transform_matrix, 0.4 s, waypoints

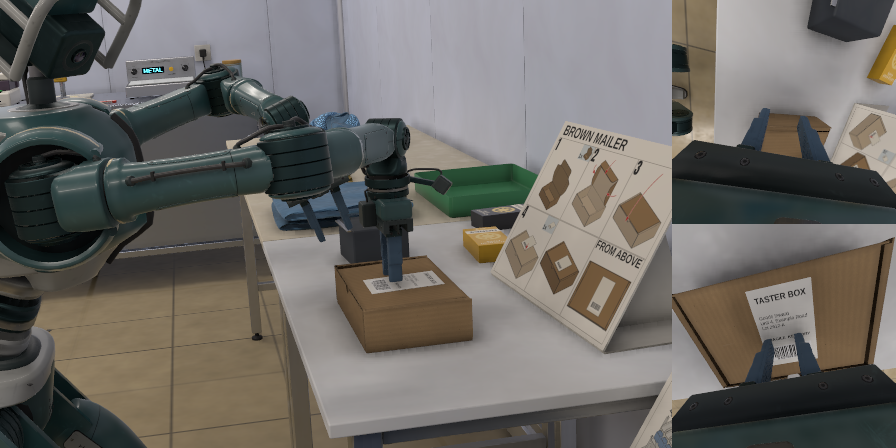R 524 -35 883, 0 0 -100, 1 -100 0, 30. L 462 129 921, 33 10 -94, 94 -2 33, 40. Base. Camera 213 -1439 1302, 16 96 -23, 98 -17 -7
right matrix: 1.000 0.009 0.000 0.524 0.009 -1.000 0.002 -0.035 0.000 -0.002 -1.000 0.883; gripper: 0.030
left matrix: -0.018 0.944 0.329 0.462 0.995 -0.015 0.098 0.129 0.097 0.329 -0.939 0.921; gripper: 0.040
base: 0.000 0.000 0.000

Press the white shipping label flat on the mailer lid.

right matrix: 1.000 0.008 -0.003 0.519 0.008 -1.000 0.003 -0.035 -0.003 -0.003 -1.000 0.872
left matrix: -0.019 0.944 0.330 0.462 0.995 -0.015 0.100 0.129 0.099 0.331 -0.939 0.921
